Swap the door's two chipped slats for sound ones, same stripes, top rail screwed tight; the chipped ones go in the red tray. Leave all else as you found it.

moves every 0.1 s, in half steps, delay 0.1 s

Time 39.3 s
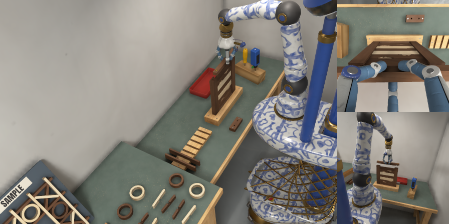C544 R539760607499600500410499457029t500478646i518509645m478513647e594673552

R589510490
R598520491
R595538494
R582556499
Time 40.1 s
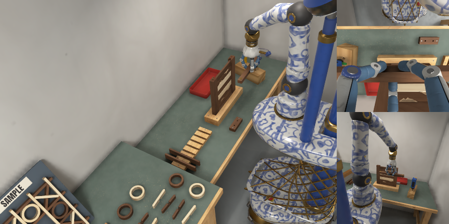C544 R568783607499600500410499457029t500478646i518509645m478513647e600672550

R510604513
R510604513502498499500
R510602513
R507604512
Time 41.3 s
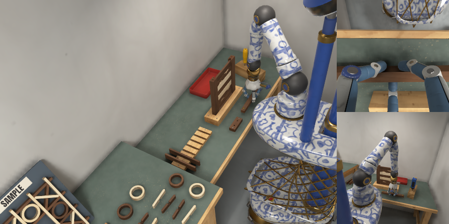C544 R572840613500600500410500457029t500478646i518509645m478513647e579698597

R498512501
Rm506496498
hold
hold
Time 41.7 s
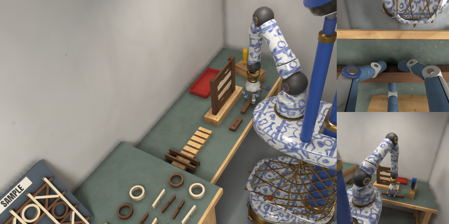C544 R572842613500600500410500457028t500479646i518509645m478513646e578699598

R500500500
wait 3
Rt500501500i498501500m504498499
Rt500501500i499500500m501500500
Rt500499500i501500500m499500500
Rt500498500i501501500m499501500
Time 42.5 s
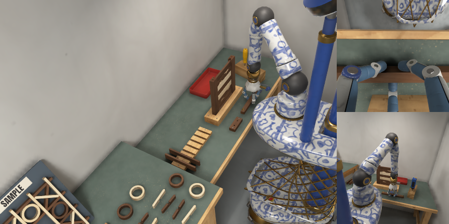C544 R572842613500600500410500457029t500479646i518509645m477513647e578699598

Rt500497500i502502500m498501500
Rt500497500i503502500m498501500
Rt500494500i506504500m496502499
Rt500494501i506504501m497502500
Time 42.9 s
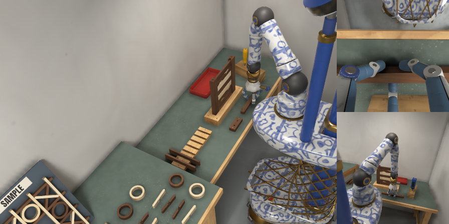C544 R572842613500600500410500457036t500475646i521511645m475515647e578699598

Ri505504501m498501500
Rt500497501i503503501
hold
Rt500499500
Ri501501500
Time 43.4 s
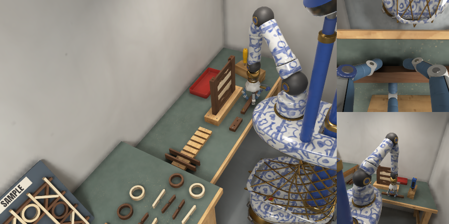C544 R572842613500600500410500457046t500469647i526515646m473516647e578699598

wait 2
R497480499
R495456498
R491430499
R489412500
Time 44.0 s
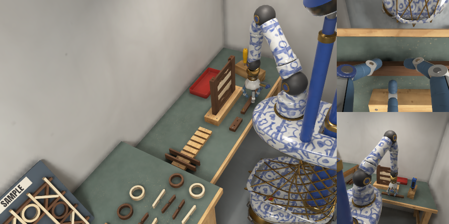C544 R571834613500600501410500457046t500469647i527516646m473516647e580693591

R487398499
R488392498500500500500
R487388499501500502500
R487388499
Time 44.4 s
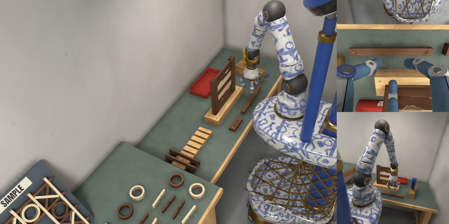C544 R568809612499600502410499457046t500469647i527516646m473516647e587680573

R487388499
R487390499
R487390501
R486390502
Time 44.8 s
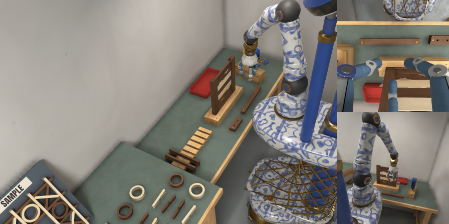C544 R565786612499600502410499457046t500469647i527516646m473516647e596674556

R483392500500500500500
R478398500t500501500i499499500m502499500
R464414497499500503500t500504499i496498499m505497498
R444432495499500503500t500502500i499499500m502499500
